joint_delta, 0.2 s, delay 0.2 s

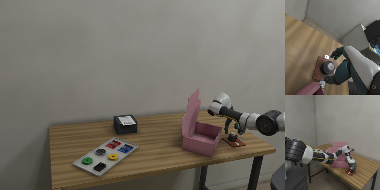R joints 55 9 35 -27 -106 116, 543 -423 858, 0 0 -100, -61 -79 0, 64, tips 15 6 124, 24 84 125, 6 86 125, -10 41 61, -21 40 56. Torso joints 342. Base. Camera -51 903 1510, 68 -66 -32, -69 -72 4

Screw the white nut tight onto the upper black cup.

R440502656472484347496t500503500i500501500m501498500r500499504l500500504 B500500500
